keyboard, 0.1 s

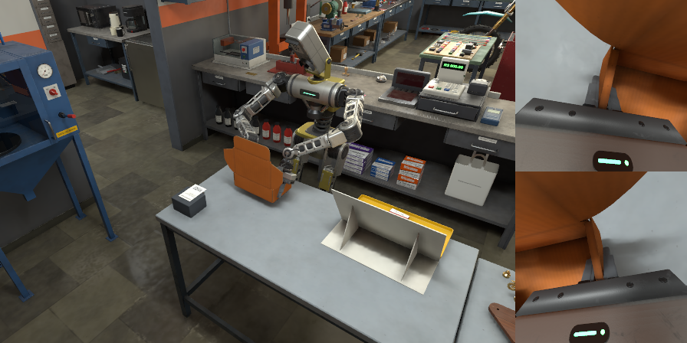R -116 1023 1461, -29 88 -37, -78 0 62, 9. L 68 1022 1314, -29 88 -36, -78 0 62, 9. Base. Camera 1883, -2 56 83, 100 3 0

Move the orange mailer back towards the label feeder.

R> x5 L> x9 B 27 0 0.0
